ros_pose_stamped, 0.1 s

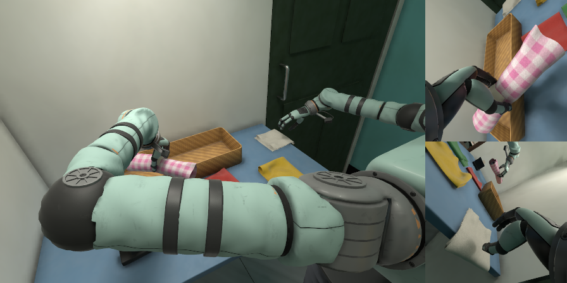R 637 -179 842, 34 37 -87, 7 91 41, 40, tips 12 13 105, 18 66 105, 3 66 105. L 554 393 942, 10 26 -96, -73 68 11, 39, tips 15 -9 104, 17 -60 106, 3 -61 106. Base. Camera -20 436 1370, 77 -31 -56, -42 -91 -8
right_pose: {position: {x: 0.6367, y: -0.1793, z: 0.8417}, orientation: {x: 0.068, y: 0.964, z: 0.201, w: 0.160}}
right_gripper: {position: 0.0404}
right_thumb: {thumb_x: 0.0124, thumb_y: 0.0129, thumb_z: 0.1046}
right_index: {index_x: 0.0179, index_y: 0.0659, index_z: 0.1053}
right_middle: {middle_x: 0.0033, middle_y: 0.0658, middle_z: 0.1051}
left_pose: {position: {x: 0.5538, y: 0.3930, z: 0.9418}, orientation: {x: -0.390, y: 0.910, z: 0.100, w: 0.097}}
left_gripper: {position: 0.0390}
left_thumb: {thumb_x: 0.0145, thumb_y: -0.0088, thumb_z: 0.1045}
left_index: {index_x: 0.0169, index_y: -0.0601, index_z: 0.1055}
left_middle: {middle_x: 0.0030, middle_y: -0.0607, middle_z: 0.1056}
base: {forward: 0.0000, left: 0.0000, turn_left: 0.000}

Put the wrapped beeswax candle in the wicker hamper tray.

right_pose: {position: {x: 0.6365, y: -0.1794, z: 0.8418}, orientation: {x: 0.068, y: 0.964, z: 0.201, w: 0.160}}
right_gripper: {position: 0.0403}
right_thumb: {thumb_x: 0.0124, thumb_y: 0.0127, thumb_z: 0.1046}
right_middle: {middle_x: 0.0034, middle_y: 0.0653, middle_z: 0.1051}
left_pose: {position: {x: 0.5667, y: 0.3962, z: 0.9420}, orientation: {x: -0.426, y: 0.894, z: 0.104, w: 0.097}}
left_gripper: {position: 0.0244}
left_thumb: {thumb_x: 0.0148, thumb_y: -0.0348, thumb_z: 0.0994}
left_index: {index_x: 0.0172, index_y: -0.0440, index_z: 0.1012}
left_middle: {middle_x: 0.0033, middle_y: -0.0509, middle_z: 0.1027}
base: {forward: 0.0001, left: 0.0000, turn_left: 0.000}
